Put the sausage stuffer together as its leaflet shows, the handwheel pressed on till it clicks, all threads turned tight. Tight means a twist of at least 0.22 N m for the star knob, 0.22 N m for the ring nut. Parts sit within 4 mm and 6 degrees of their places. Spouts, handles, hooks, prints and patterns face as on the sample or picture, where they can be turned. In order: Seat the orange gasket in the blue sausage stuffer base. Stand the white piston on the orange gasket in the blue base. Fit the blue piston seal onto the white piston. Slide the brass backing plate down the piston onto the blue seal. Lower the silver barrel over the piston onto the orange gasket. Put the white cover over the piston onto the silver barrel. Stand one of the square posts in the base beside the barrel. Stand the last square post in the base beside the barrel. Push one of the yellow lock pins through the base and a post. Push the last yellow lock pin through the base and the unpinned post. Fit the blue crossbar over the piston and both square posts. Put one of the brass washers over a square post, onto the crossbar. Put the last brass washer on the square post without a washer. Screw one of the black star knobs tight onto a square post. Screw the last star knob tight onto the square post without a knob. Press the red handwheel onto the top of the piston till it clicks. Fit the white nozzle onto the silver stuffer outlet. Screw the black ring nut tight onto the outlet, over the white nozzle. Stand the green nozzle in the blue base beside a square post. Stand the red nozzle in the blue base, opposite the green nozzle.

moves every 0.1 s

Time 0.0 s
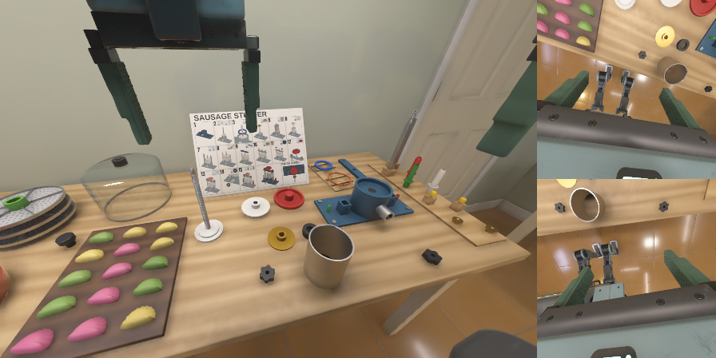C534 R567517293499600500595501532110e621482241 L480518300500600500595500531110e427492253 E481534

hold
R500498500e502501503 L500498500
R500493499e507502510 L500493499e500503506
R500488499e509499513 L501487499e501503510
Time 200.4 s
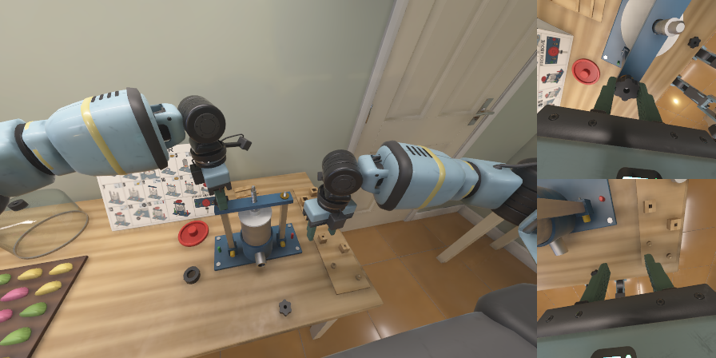C540 R536608319501600499596499527054e610549300 L470584327500600499532499405032e409530280 E488540

L500500500501555500500e500503501
L500500501501555500500
L500500501501556500500
L500500501501555500500e499503500
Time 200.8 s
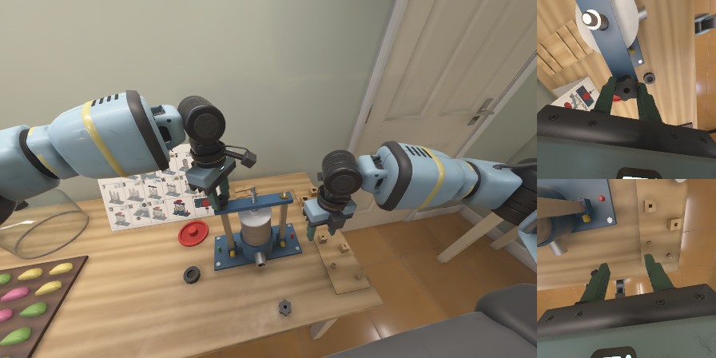C540 R536608319501600499596499527054e610549300 L470584327500600499452500412032e408532281 E488540

L500500501501555500500
L500500501501555500500
L500500500501556500500e499503500
L500500500501556500500
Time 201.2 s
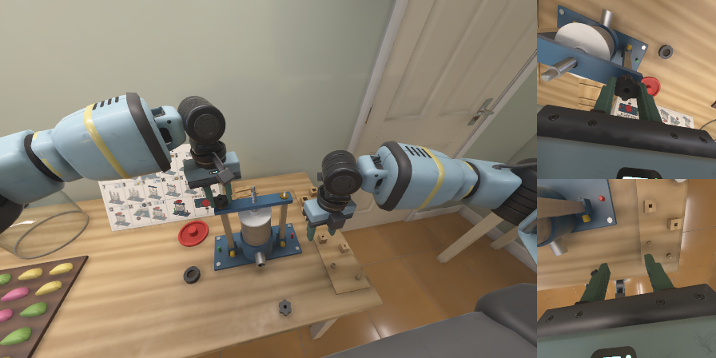C540 R536608319501600499596499527054e610549300 L470584328500600499403500476032e408534281 E488540

L500500501501556500500
L500500501500550500500e501502501
L501500501500541500500
L500500500501528500500
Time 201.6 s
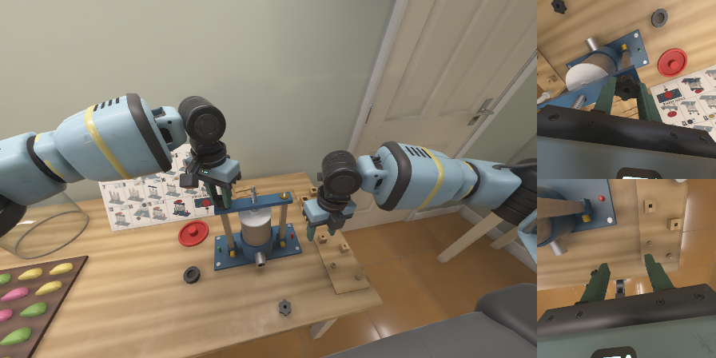C540 R536608319501600499596499527054e610549300 L470584328500600499412501548032e409535281 E488540

L500500500501512500500
hold
hold
L500500501500500500513
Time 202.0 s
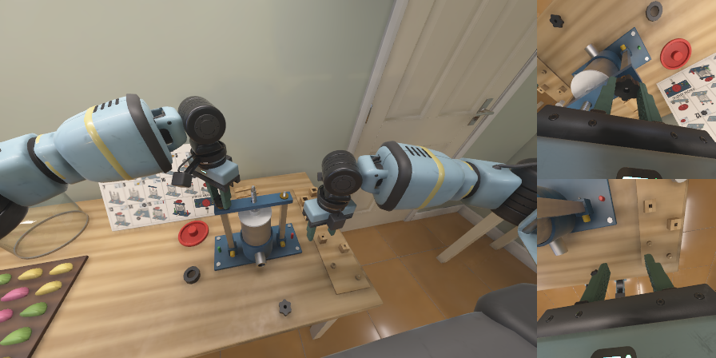C540 R536608319501600499596499527054e610549300 L470584328500600499418501557032e408535281 E488540

hold
hold
hold
L500500499501496500500
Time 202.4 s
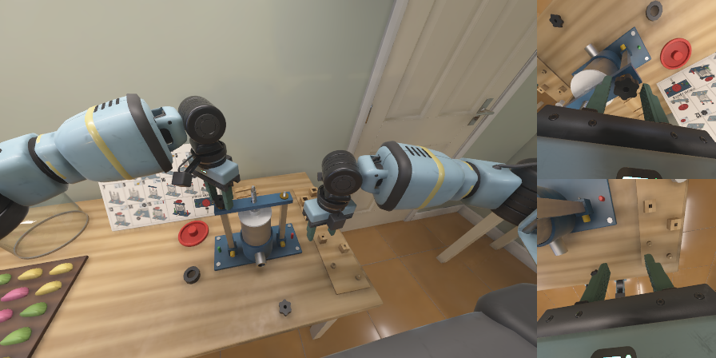C540 R536608319501600499596499527054e610549300 L470584328500600500418501557045e409535281 E488540

L500500499501477500500
L500499500500457500500e498495498
L500500501500447499500
L500500500500445500500
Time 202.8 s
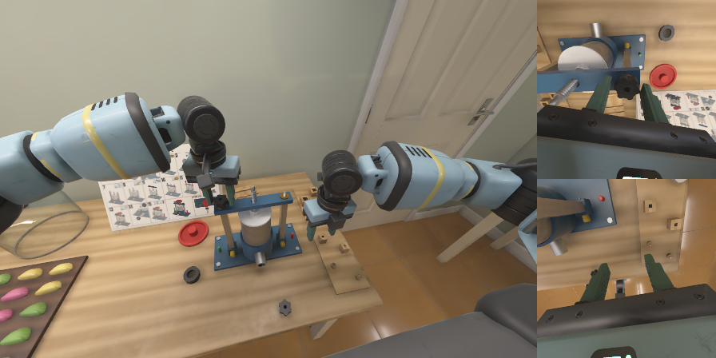C540 R536608319501600499596499527054e610549300 L470584328501600500400501497045e408534281 E488540

L500500500500444500500e500495499
L500499500500445500500
L500499500500445500500
L500501500500445500500e501496500
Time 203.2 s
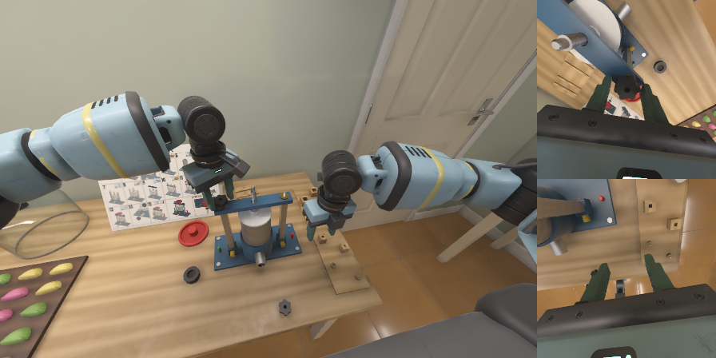C540 R536608319501600499596499527054e610549300 L470584328500600500435500424045e408533281 E488540

L500500500500445500500
L500500499500445500500e500494499
L500500499500445500500
L500499500500445500500e501493499
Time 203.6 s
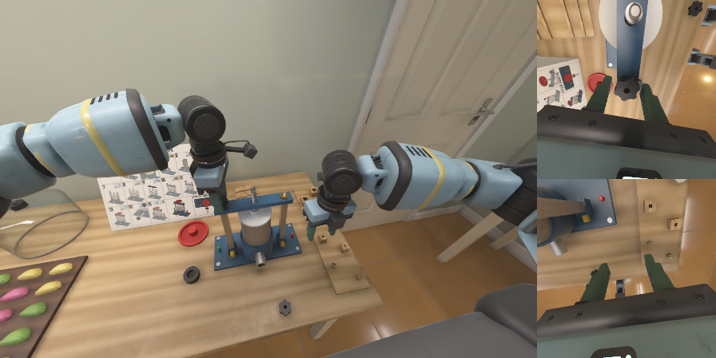C540 R536608319501600499596499527054e610549300 L470584327500600500513500401045e408530281 E488540

L500500500500445500500
L500500500500445500500
L500500500500444499500e500495499
L500500500500445500500
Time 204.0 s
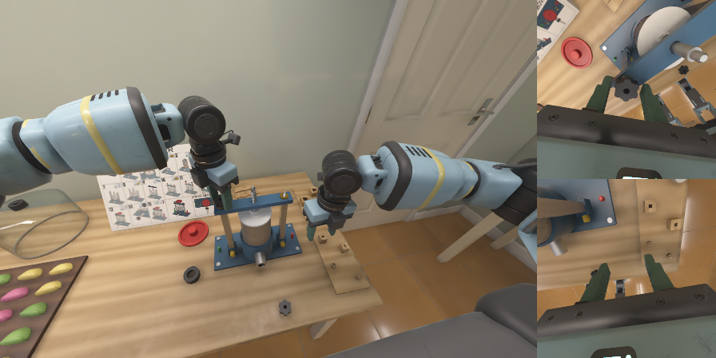C540 R536608319501600499596499527054e610549300 L470584327500600500582500443045e409528280 E488540

L500500500500445500500e501494499
L500500500500445500500
L500499500500445500500e500493498
L500500500500444500500
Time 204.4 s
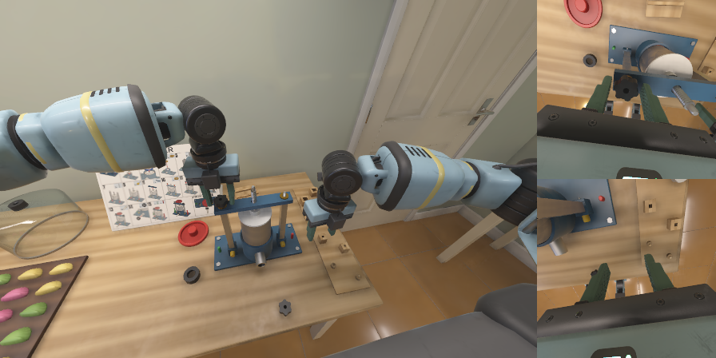C540 R536608319501600499596499527054e610549300 L470584327500600500598500522045e409526280 E488540

L500500500500444500500e502490498
L500500500500445500500
L501499501501445500500
L501501500500447500500e502494499
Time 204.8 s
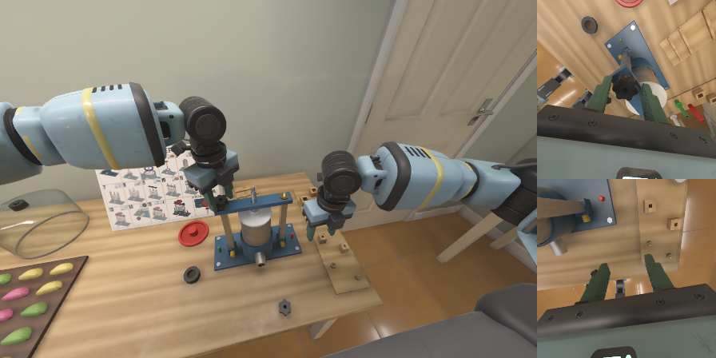C540 R536609319501600499596499527054e610549300 L470584328500600500550500587045e410523279 E488540

L500500500500454500500
L500500500500465500478
L500500500500480500500
hold
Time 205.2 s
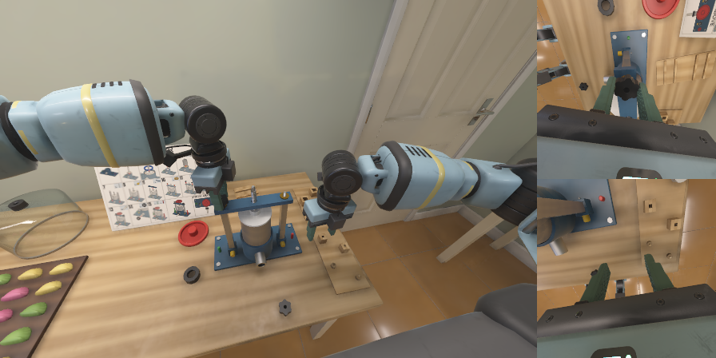C540 R536608319501600499596499527054e610549300 L470584327500600499509501600033e411521279 E488540

hold
L500500500500504500500
L500500500500523500500e499499499
L500500500500543500500
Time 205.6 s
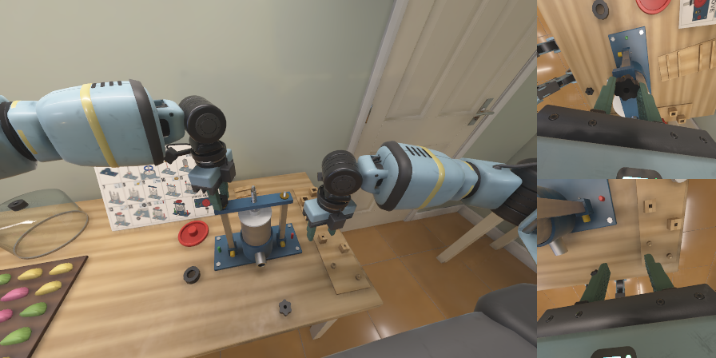C540 R536608319501600499596499527054e610549300 L470584327500600499532501595032e411520279 E488540

L500500500500553500500
L500500500500555500500
L500500500500555500500e498507501
L500500500500555500500
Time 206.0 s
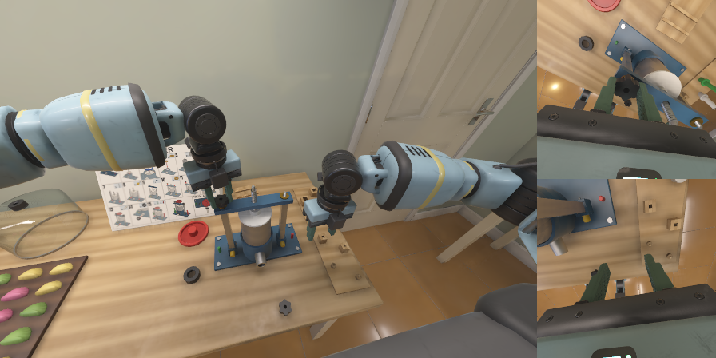C540 R536608319501600499596499527054e610549300 L470584327500600499591500541032e410524280 E488540

L500500500500555500500e499505501
L500500500500554500500
L500500500500554500500
L500500501500555500500e500505501
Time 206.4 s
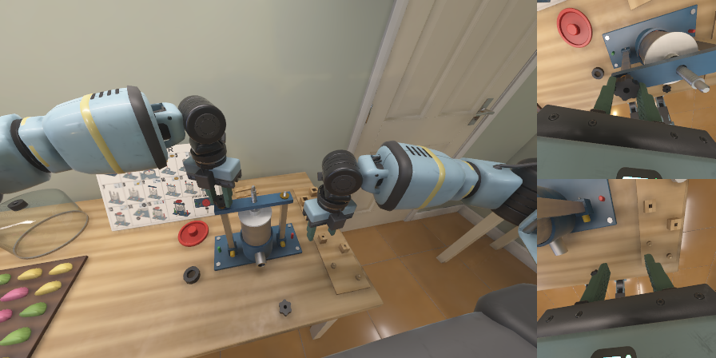C540 R536608319501600499596499527054e610549300 L470584327500600499592499461032e409527280 E488540

L500500501500555500500
L500500500501554500500
L500500500501554500500e498504500
L500500501500555500500
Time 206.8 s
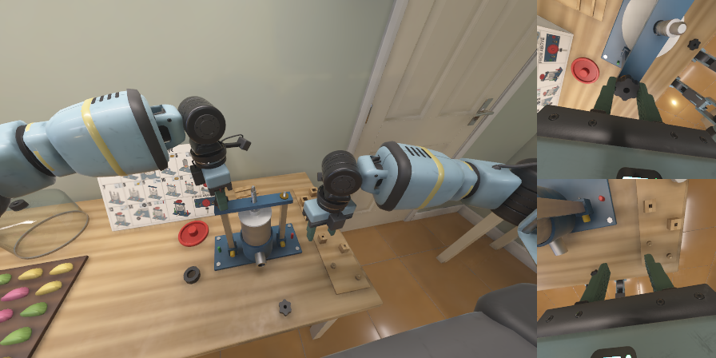C540 R536608319501600499596499527054e610549300 L470584327500600499535499406032e409530281 E488540

L500500501500556500500
L500500500501555500500e498503500
L500500500501554500500
L500500501501555500500
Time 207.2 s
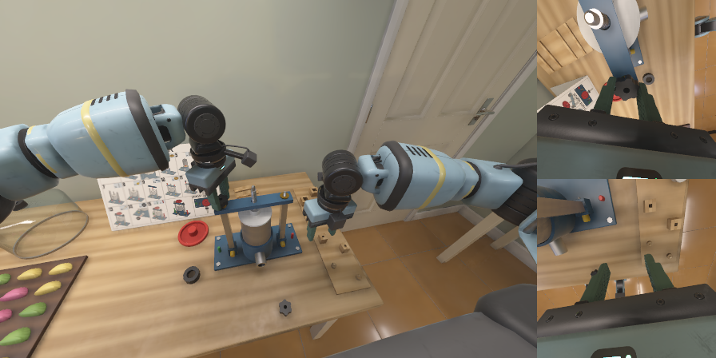C540 R536608319501600499596499527054e610549300 L470584327500600500455500411032e409531281 E488540

L500500501501555500500e499503500
L500500501500553500500
L500500501501546500500
L500500501501535500500
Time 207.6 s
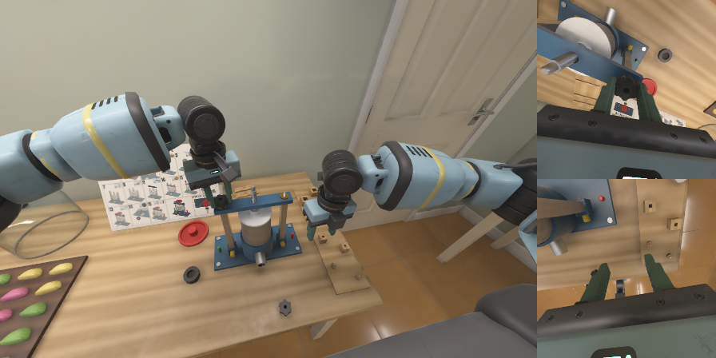C540 R536608319501600499596499527054e610549300 L470584327501600500407500463032e408534281 E488540

L500500501501520500500
hold
hold
L501500501500501500516
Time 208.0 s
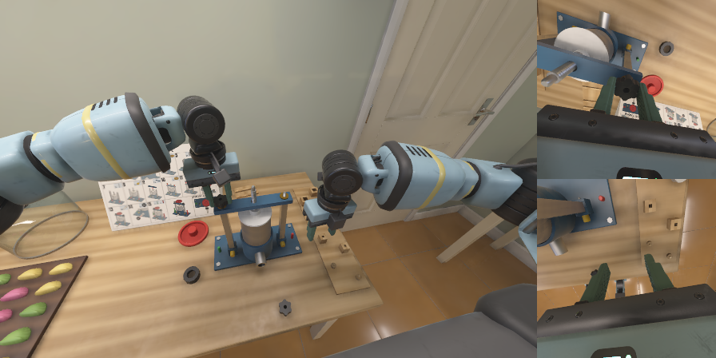C540 R536608319501600499596499527054e610549300 L470584327501600500404500474032e408534281 E488540

Le500496499
hold
hold
hold
hold
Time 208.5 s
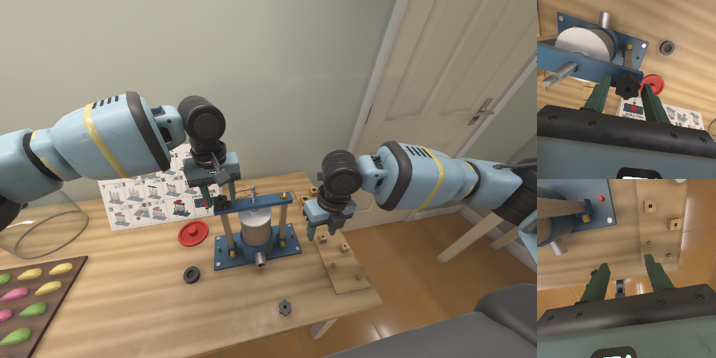C540 R536608319501600499596499527054e610549300 L470584328501600500403501474048e408533281 E488540

R498502498500496500500 L500492500
R496504495500492500500 L499484501
R493508491500485500500 L498480509500499500500
R490511487500478500500 L495482520500498500506
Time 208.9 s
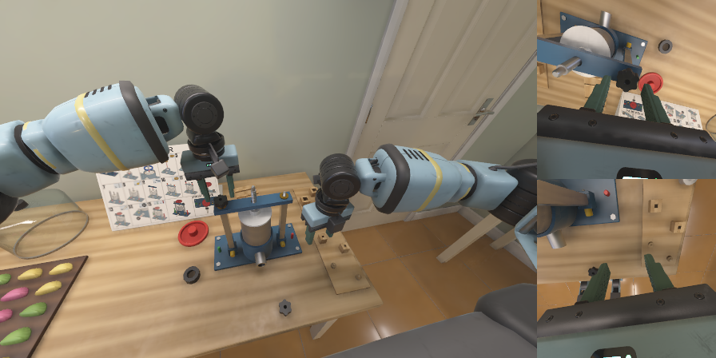C540 R534610317501600499592499539054e609550301 L470579329501600500403501474048e410531281 E488540

R488514484500473500500 L489493533500495500500
R487515483500471500500 L483509540501493500500
R486516482500470500500e488505506 L476527534501492500500e506513505
R486515482500470500500 L469540524500492500500e496518501
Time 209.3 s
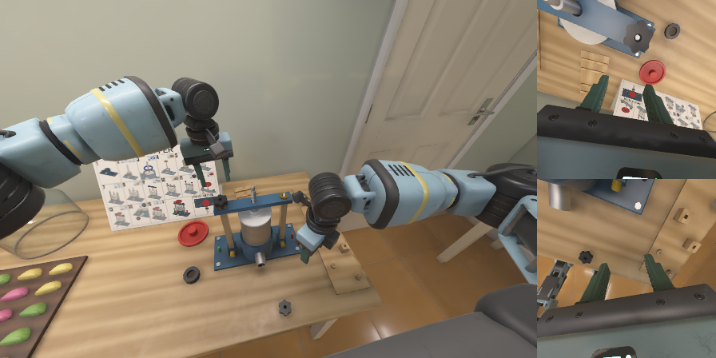C540 R529617309501600499567500574054e604553303 L463581344501600500406501465054e415533283 E488540

R486514482500470500500 L465546518500492500500e491523499
R486515481500470500500 L465548516501492500500e491525499
R487515482500470500500 L466547516501492501500e494524499
R487516482499470500500 L466548514500492501500e497525499
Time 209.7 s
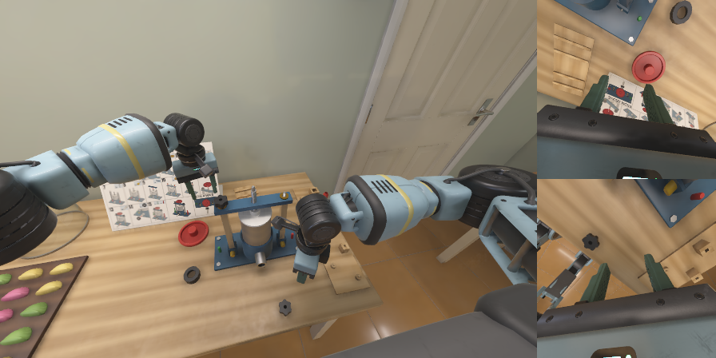C540 R523623301502600500528500596054e598556306 L448602352501600500411501454054e412544283 E488540

R486515482500470500500 L467548508500492500500e494525497
R486515482500470500500 L469546500501492500500
R486516481500470500500 L472546490501492500500
R487515482500471500500 L477541483501493500500
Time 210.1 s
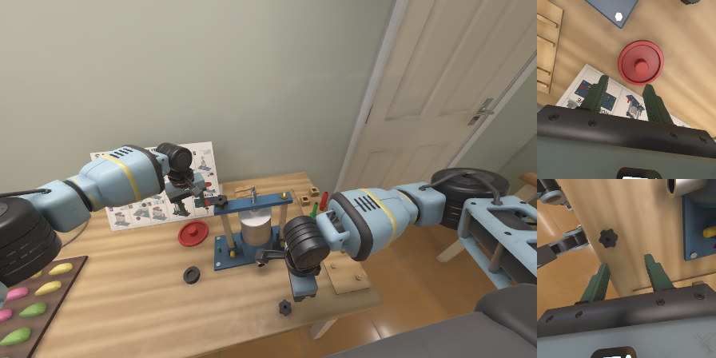C540 R517630293502600500482500598054e590560309 L435622352501600500418501443054e407554280 E488540

R488513484500472500500 L483530485500495500500
R489512485500475500500 L490519490500497500500
R492509490500482500500 L496508496
R495506494500490500500
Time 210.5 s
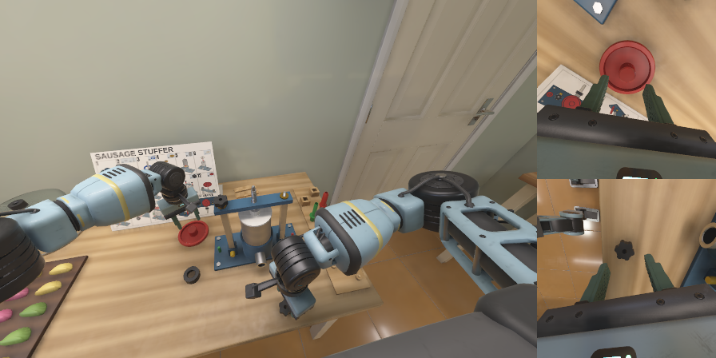C540 R512635287502600500448501586054e583563310 L429632347501600501421501439054e401559277 E488540

R498503497500496501500
R500501499
R500500500500500500500
hold
